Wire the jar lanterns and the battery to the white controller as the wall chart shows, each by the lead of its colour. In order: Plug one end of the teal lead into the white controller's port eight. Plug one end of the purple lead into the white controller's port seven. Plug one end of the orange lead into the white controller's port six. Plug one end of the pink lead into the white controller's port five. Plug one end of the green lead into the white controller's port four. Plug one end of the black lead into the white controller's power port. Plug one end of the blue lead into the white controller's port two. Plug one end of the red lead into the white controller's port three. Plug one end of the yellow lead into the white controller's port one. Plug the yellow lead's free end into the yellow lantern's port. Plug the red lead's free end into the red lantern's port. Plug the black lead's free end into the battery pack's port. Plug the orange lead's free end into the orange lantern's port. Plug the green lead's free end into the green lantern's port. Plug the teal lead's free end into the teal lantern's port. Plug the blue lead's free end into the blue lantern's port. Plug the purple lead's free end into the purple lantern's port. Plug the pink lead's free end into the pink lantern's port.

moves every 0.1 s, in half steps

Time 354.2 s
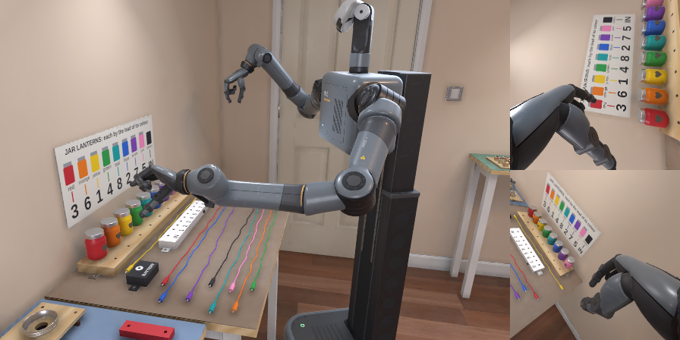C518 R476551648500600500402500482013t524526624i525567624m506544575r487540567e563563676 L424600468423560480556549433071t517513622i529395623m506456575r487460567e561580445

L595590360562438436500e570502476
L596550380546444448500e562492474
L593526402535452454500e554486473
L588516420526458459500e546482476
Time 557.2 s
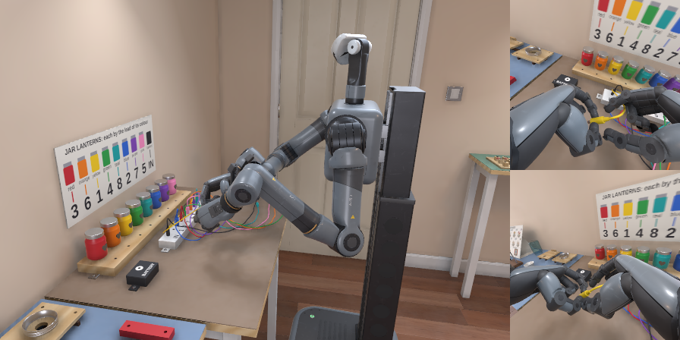C518 R467618505493570429400493502013t524525624i525566625m506544575r487540566e532606619 L467626498496571571591473532000t517465607i525444609m506455564r487458557e567633487

hold
R501504496496500499500
R501506492494498499500
R503504492
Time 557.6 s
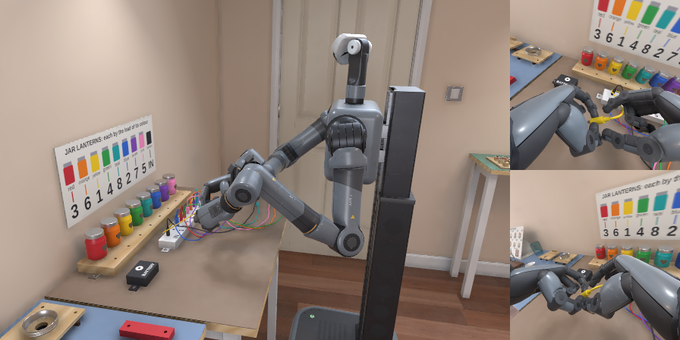C518 R467618504494569428400493502013t524525624i525566625m506544575r487540566e532607619 L467626498496571571591473531000t517465607i525444609m506455564r487458557e567633487

hold
hold
R500500500
Rt500502500i500499500
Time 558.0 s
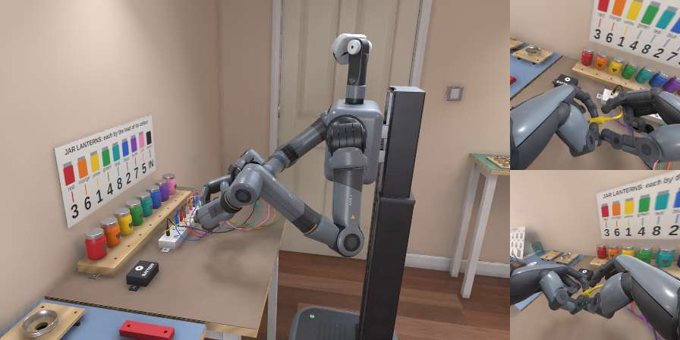C518 R467618503494569428400493501012t524526624i525566625m506544575r487540566e532607619 L467626498496571571591473531000t516465607i525444609m506455564r487458557e567633487

Rt500509499i500494498
Rt500511498
Rt501511498i500494498
Rt501510498i499494498
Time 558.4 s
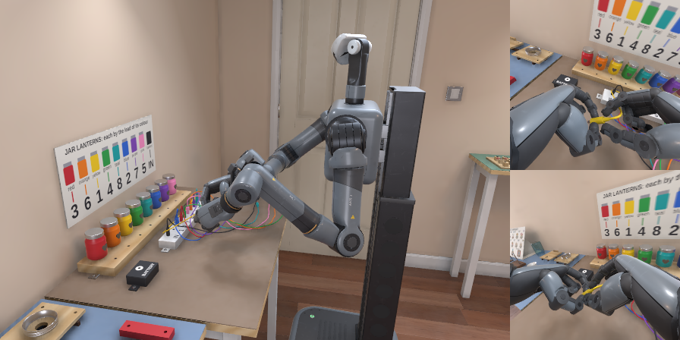C518 R467618503494569428400493501000t524536623i525561623m506544575r487540566e532607619 L467626498496571571591473531000t517465607i525444609m506455564r487458557e567633487

Rt501509498i499494498
Rt501509498i499494498
Rt501511496 Li500507496r500499500
Rt501512496
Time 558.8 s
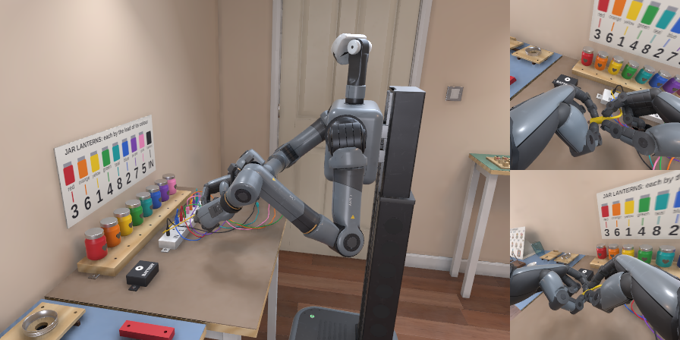C518 R467618503494569428400493501000t524540622i525559622m506544575r487540566e532607619 L467626498496571571591473531000t517465607i525444609m506455564r486458556e567633487

Rt501511496
Rt501510496
Ri500493497
hold
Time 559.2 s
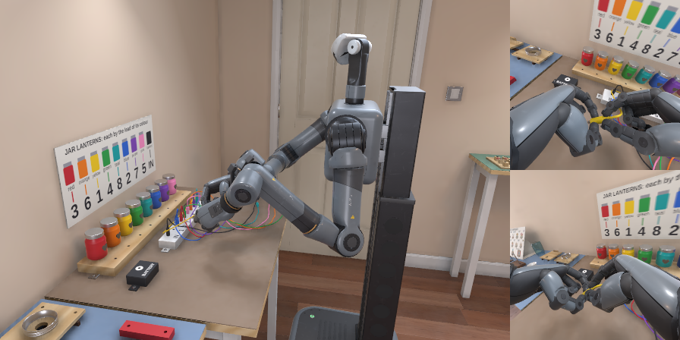C518 R467618503494569428400493501000t524541622i525560623m506544575r487540566e532607619 L467626498496571571591473531000t517465607i525444609m506455564r486457556e567633487

Lt502493498
Lt501497499i500504498
Lt500501500i500501500
Li500499500
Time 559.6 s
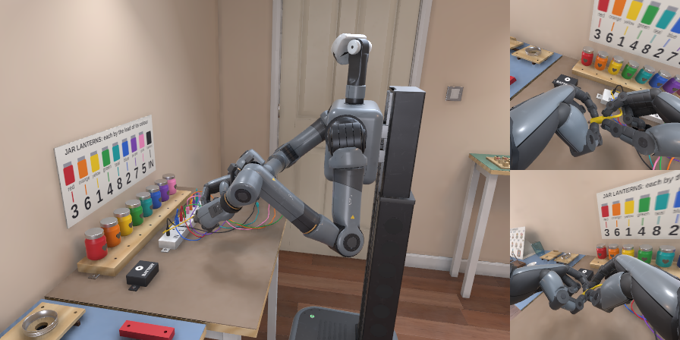C518 R467618503494569428400493501000t524542622i525560622m506544575r487540566e532607619 L467626498496571571591473531000t517466607i525443609m506455564r486457556e567633487

Lt500502500i500498500
Lt500502499i500498499
Lt500503500i500497500
Lt500503500i500496500
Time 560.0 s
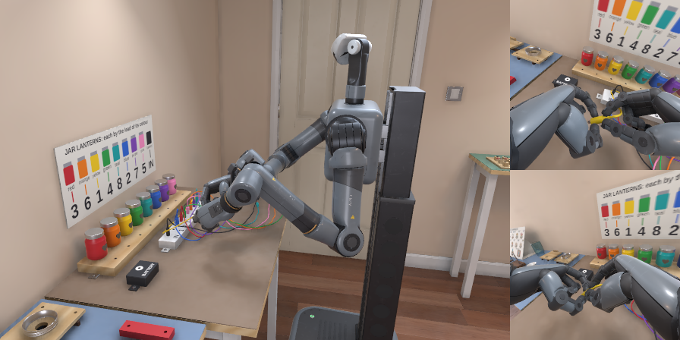C518 R467618503494569428400493501000t524542622i525560622m506544575r487540566e532607619 L467626498496571571591473531004t517468607i525440609m506455564r486457556e567633487

hold
Lm500500501r500500501
Li500499500m500501505r500501505
Lm500502507r500503507
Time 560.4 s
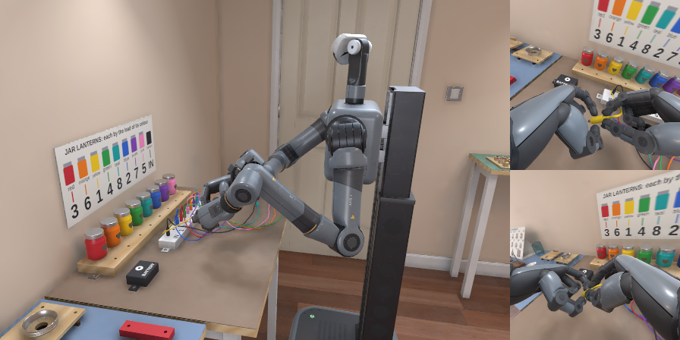C518 R467618503494569428400493501000t524542622i525560622m506544575r487540566e532607619 L467626498496571571591473531007t517470607i525437609m506456566r487458559e567633487

Lm500501508r500502507
Lm500500506r500501505
Lm500499504r500500503
L502496488r500500502
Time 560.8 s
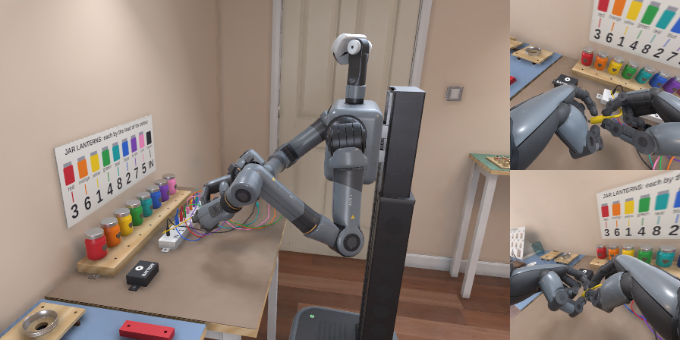C518 R467618503494569428400493501000t524542622i525560622m506544575r487540566e532607619 L467626498496571571591473531007t517470607i525437609m506456574r487459565e567633487

L502490472
L500480460494502501500m500500501
L499472451484504502500
R493492505504502501500 L499464451475506503500
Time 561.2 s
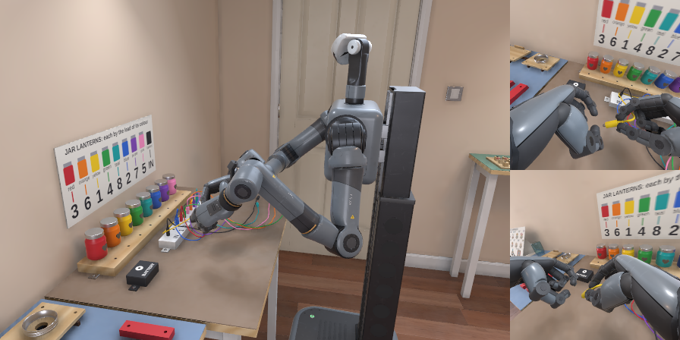C518 R467618504494569428400493501000t524542622i525560622m506544575r487540566e532607619 L467621488497576565592477532007t517470607i525437609m506456575r487459566e564631482

R482478514514502500500 L496458455469508502500
R466470524524502499500 L495456461465510501500
R451470533533502499500 L493454463465510503500
R440474542537502497500 L493450467465510503500
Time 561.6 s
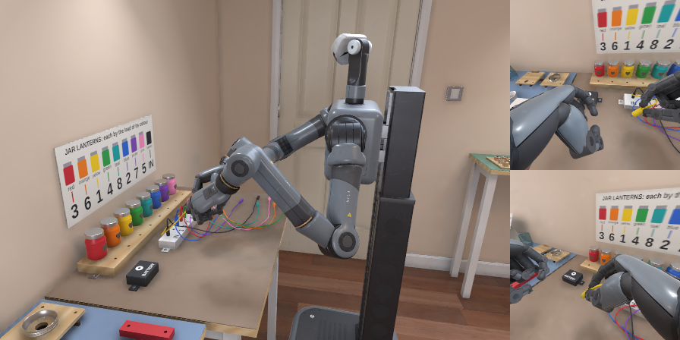C518 R459613510493581442400493502000t524542622i525560622m506544575r487540566e526599618 L466612479499590544594486530007t517470607i525437609m506456575r487459566e558626471

R435484545537502497500e461430490 L492448471465510503500e477452432
R433494545536502499500e468434485 L490448474465510501500e482442425
R435502545538502499500 L489448476465510501500e487432423
R437514544538504499500 L487454478465510503500e489436438
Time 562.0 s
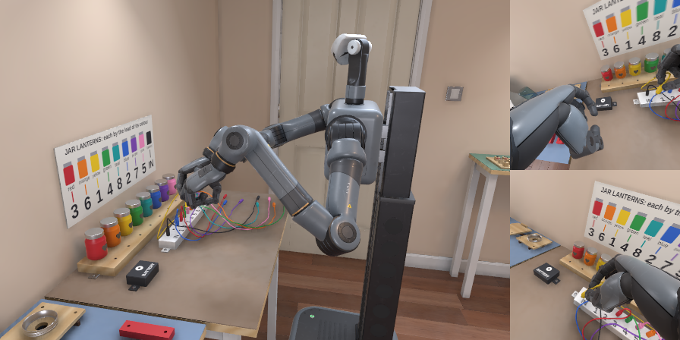C518 R445613520494594467400494501000t524542622i525560622m506544575r487540566e519585615 L464601472501598519597494525007t517470607i525437609m506456575r487459566e554614456

R440524542538504499500 L485466478467510503500e488448456
R447534535536502499500 L486488486473508502500
R453546530535502499500e495464451 L493510495482508501500
R467548522528502500500e498462459 L498516500490504503500
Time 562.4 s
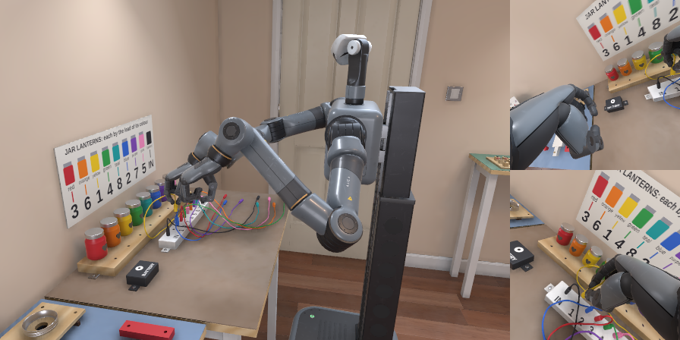C518 R434622528495600493400495502000t524542622i525560622m506544575r487540566e517577605 L462600469500600501598499519007t517470607i525437609m506456575r487459566e553606449

R480542515520502501500e501474468 L502508500496502501500
R491536509510500501500e501486482
R495532505e499492492
R497524504e497494493
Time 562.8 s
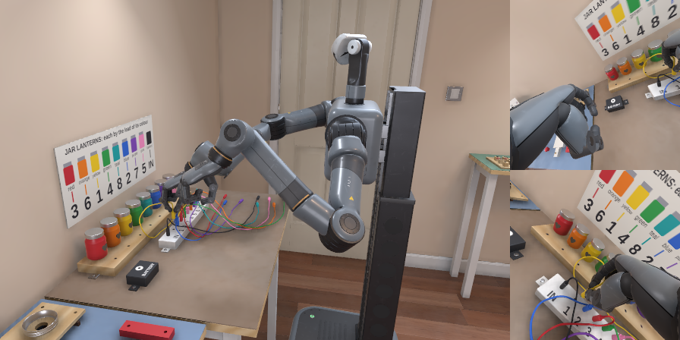C518 R431629530495600500400495501000t524542622i525560622m506544575r487540566e517572600 L462600469500600500598500519007t517470607i525437609m506456575r487459566e554606449

R500512500e497492495
R500502500e496494497 L500500500
R500500500e500496502
hold
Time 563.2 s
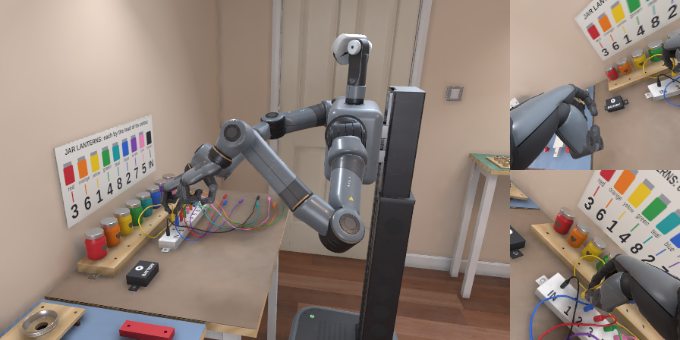C518 R431630530495600500400495501000t524542622i525560622m506544575r487540566e517571600 L462601469500600500598500519007t517470607i525437609m506456575r487459566e554607449

hold
hold
R503508496
R503518494500502498500e504500486
R503520494e502496484
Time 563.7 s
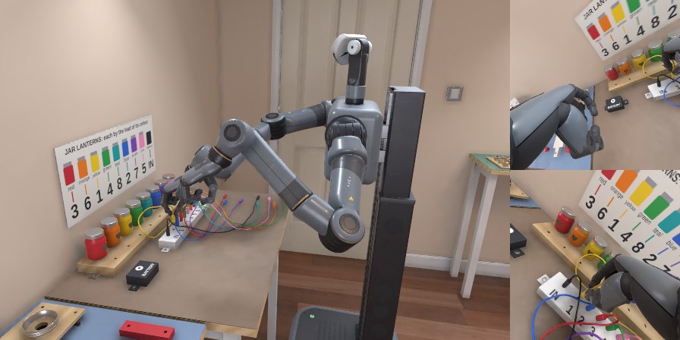C518 R432632529495600500400495502000t524542622i525560622m506544575r487540566e517571599 L462600469500600500598500519007t517470607i525437609m506456575r487459566e554607449

R500516498500500498500e502496488
R498512500e501498490
R495510503e501496494
R495508503e501494496
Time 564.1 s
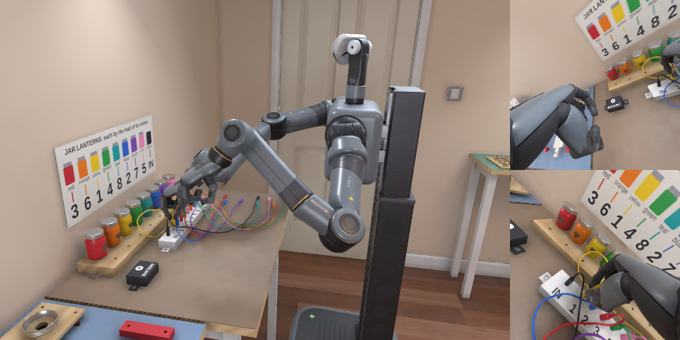C518 R431635529496600500400496502000t524542622i525560622m506544575r487540566e518571596 L462601469500600500598500519007t517470607i525437609m506456575r487459566e554607449

R497506504e499494496
R498506502
R498506502
R500510502
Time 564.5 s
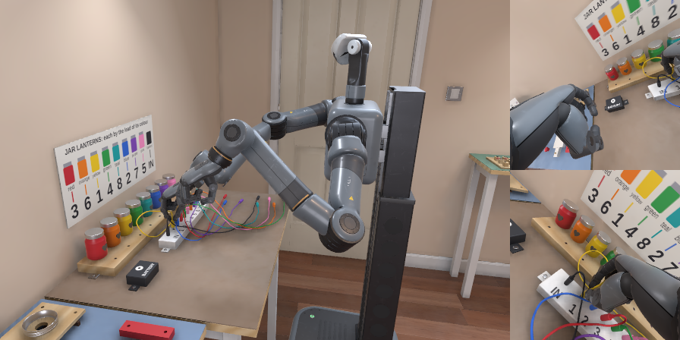C518 R430637530496600500400496502000t524542622i525560622m506544575r487540566e518570596 L462600469500600500598500519007t517470607i525437609m506456575r487459566e554606449

R502512502
R502514502
R502516502
hold
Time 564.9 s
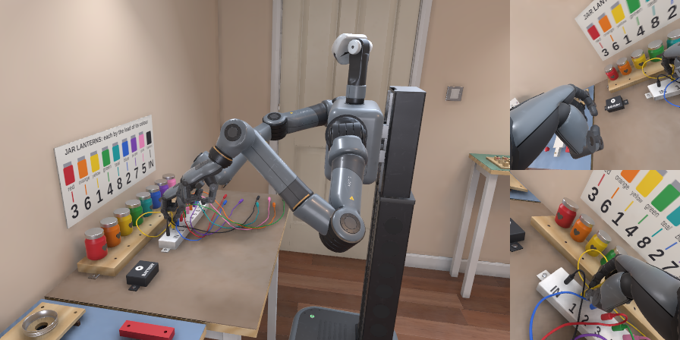C518 R431638530496600499400496502000t524543621i525561622m506544575r487540566e518571596 L462600469500600500598500519007t517470607i525437609m506456575r487459566e554606449

hold
Rt501507497
hold
Rt502507497
R502514498
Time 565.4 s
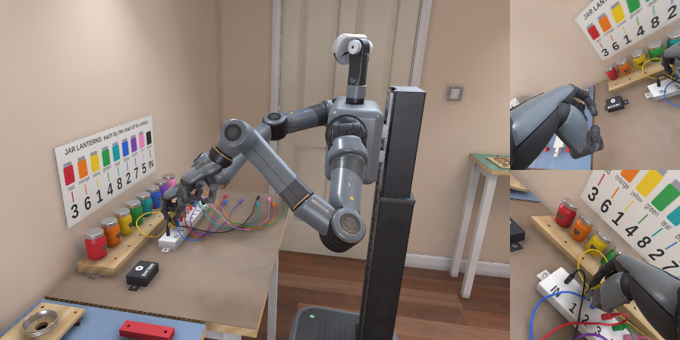C518 R431638530496600499400496502000t524543621i525561622m506544575r487540566e518571596 L462600469500600500598500519007t517470607i525437609m506456575r487459566e554606449

hold
R502518498
R502522500
R502524500
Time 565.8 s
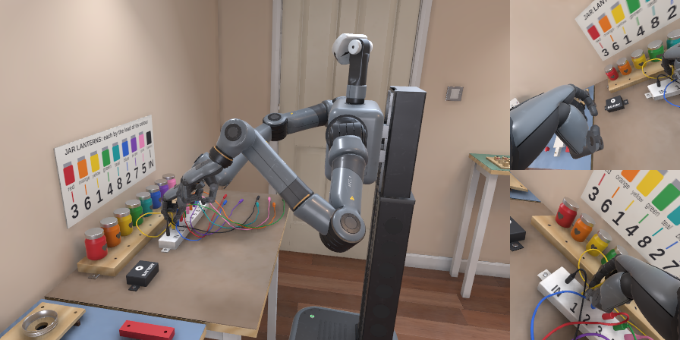C518 R431639530495600499400495502000t525543621i525561622m506544575r487540566e518572596 L462600469500600500598500519007t517470607i525437609m506456575r487459566e554606449

R502526500
R500526500
R500518502
R500510502
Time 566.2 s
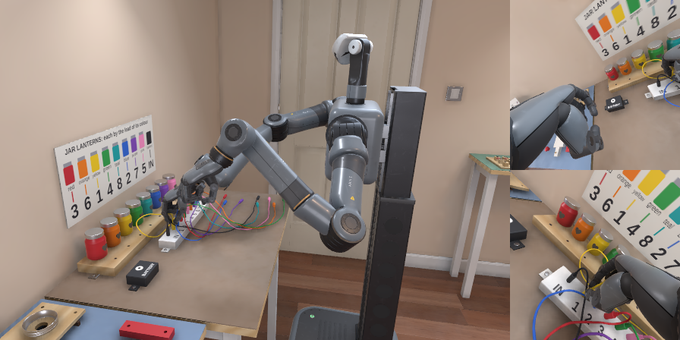C518 R431640530495600499400495502000t525542621i525561622m506544575r487540566e518572595 L462600469500600500598500519007t517470607i525437609m506456575r487459566e554606449

R500500502
hold
R500502502
Rt499508497
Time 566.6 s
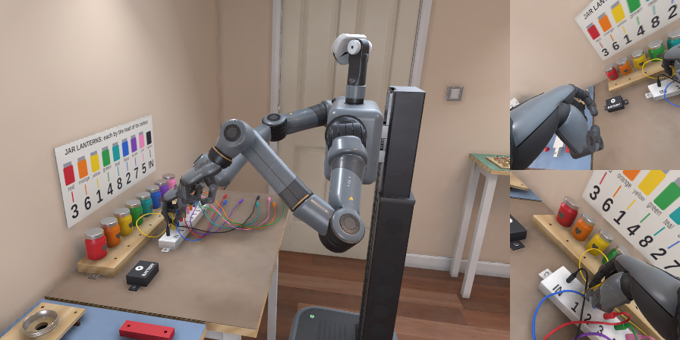C518 R431639530496600499400496502000t525542621i525560622m506544575r487540566e518572596 L462601469500600500598500519007t517470607i525437609m506456575r487459566e554606449

R500502502
Rt498495500i500503500
Rt500494500
Rt501494500
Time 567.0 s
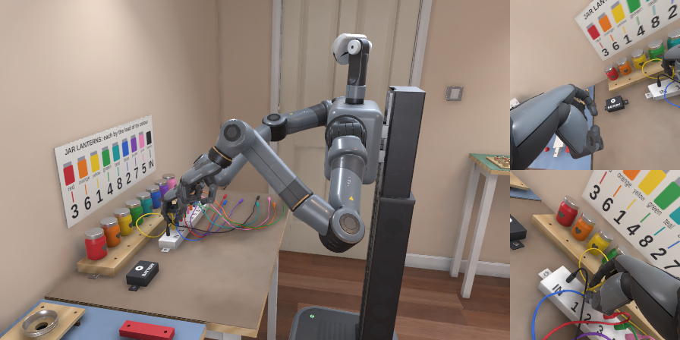C518 R431639530496600500400496502000t524538621i525562622m506544575r487540566e518572596 L462600469500600500598500519007t517470607i525437609m506456575r487459566e554606449

Rt502492501i500503500
Rt500492502i500503500
Rt499493502i500505501
Rt499495502i500501501
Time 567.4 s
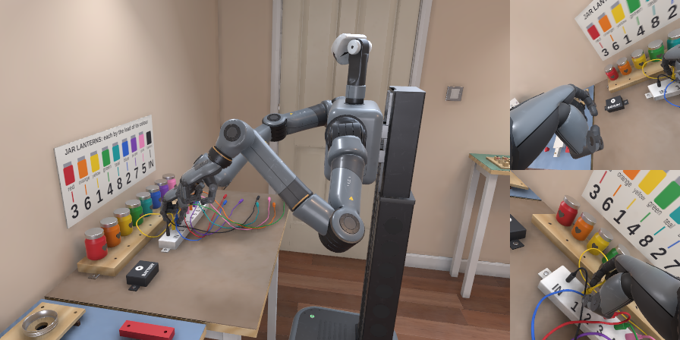C518 R431639530496600500400496502009t525530623i525567623m506544575r487540566e518572596 L462600469500600500598500519007t517470607i525437609m506456575r487459566e554606449

Rt499496501i500499501
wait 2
Rt500499500i500500501
hold
Ri500501501
R500498500i500501500
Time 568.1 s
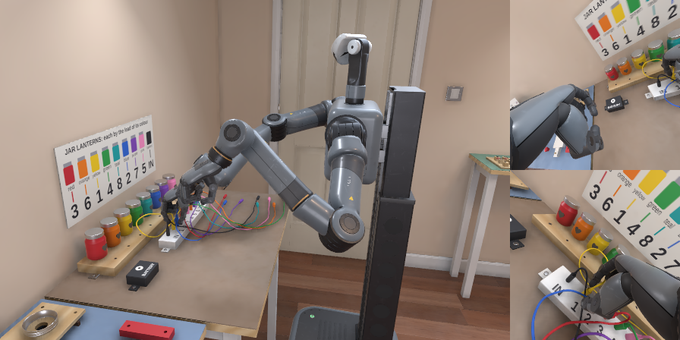C518 R431639530496600500400496502012t524526624i525565624m506544575r487540566e518572596 L462600469500600500598500519007t517470607i525437609m506456575r487459566e554606449

R500484500i500501500
R502466500
R504444501e490462517
R508426499e489446523
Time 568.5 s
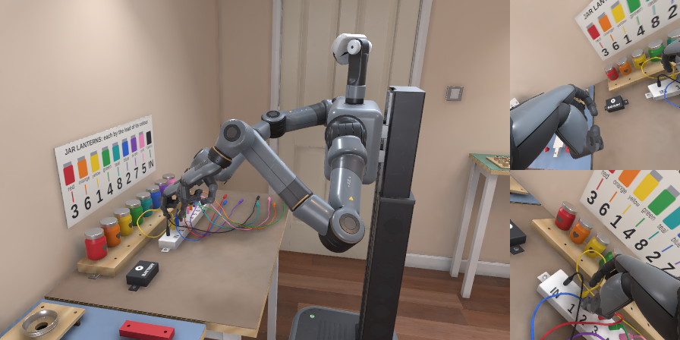C518 R431633530496600500400496502012t524526624i525566624m506544575r487540566e517568598 L462601469500600500598500519007t517470607i525437609m506456575r487459566e554606449

R514414498e490440525
R523410497e492438527
R525414495e497434520
R525426495
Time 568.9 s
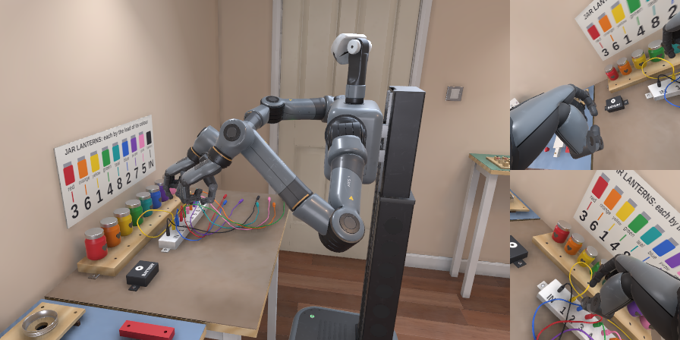C518 R435614529495600500400495502012t524526624i525566624m506544575r487540566e515554603 L462600469500600500598500519007t517470607i525437609m506456575r487459566e554606449

R519442497
R510456497
R504478501
R502492500
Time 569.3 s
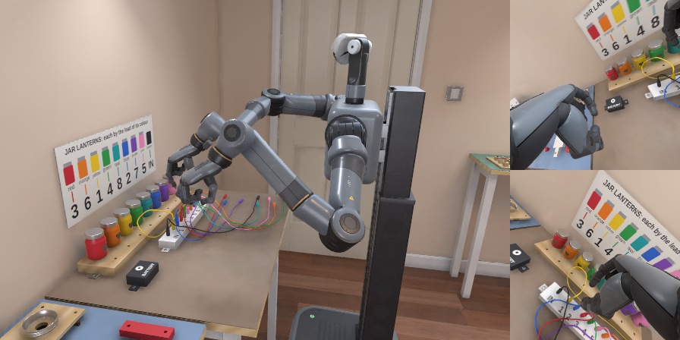C518 R438604529496600500400496502012t524526624i525566624m506544575r487540566e515549605 L462601469500600500598500519007t517470607i525437609m506456575r487459566e554606449

hold
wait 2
Rt499495501i500506502
Rt497484502i502519503
Rt495471500i503531501
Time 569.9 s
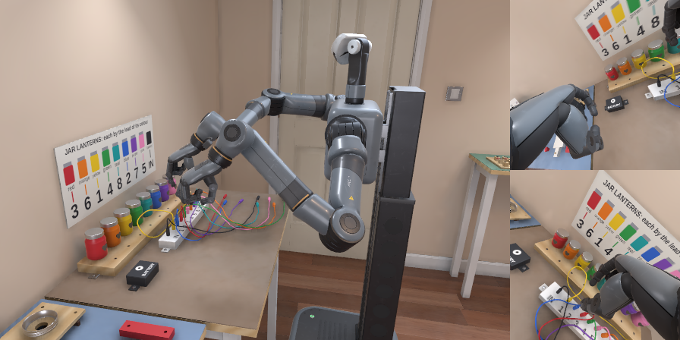C518 R438604529496600500400496502020t523522625i526573626m506544575r487540566e515549605 L462600469500600500598500519007t517470607i525437609m506456575r487459566e554606449

Rt494467498i503531498
Rt495474496i502521496
Rt497486497i501510497
hold
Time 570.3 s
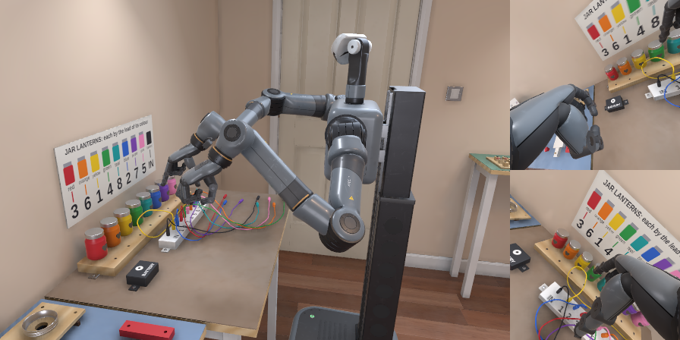C518 R438604529496600500400496502068t517489622i529602625m506544575r487540566e515549605 L462600469500600500598500519007t517470607i525437609m506456575r487459566e554606449

hold
hold
B500500495
B500500481
R500500502 L500500502 B500500461
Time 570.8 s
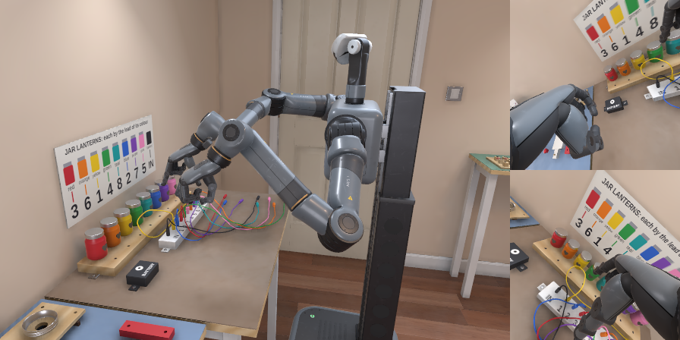C518 R438604531496600500400496504069t517487622i529601625m506544575r487540566e516549607 L460601471500600500599500517007t517470607i525437609m506456575r487459566e552606450

R499500506 B500500445
L497498508 B500500437
R501500506 L499498506 B500500437
B500500444
